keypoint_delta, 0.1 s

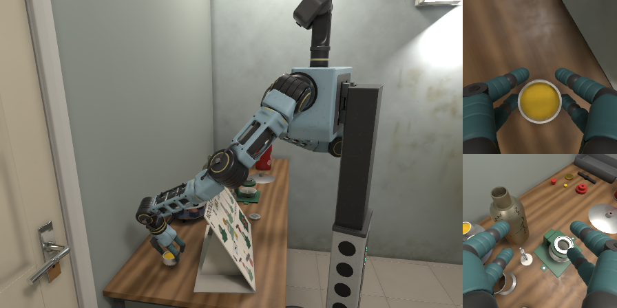R 68 384 1429, -49 58 66, 80 0 59, 67, tips 19 -42 131, 19 42 131, -19 42 131, -19 -42 131. L -213 645 972, 23 91 35, 84 0 -55, 28, tips 19 24 129, 19 -20 129, -19 -32 131, -19 32 131. Base. Camera 684, 0 28 96, 100 1 0

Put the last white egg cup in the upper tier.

R500500500496500497504500502t500500500i500500500m500500500r500499500 L493455493495500505502500499t500500500i500501499m500512497r500488497 B500500500
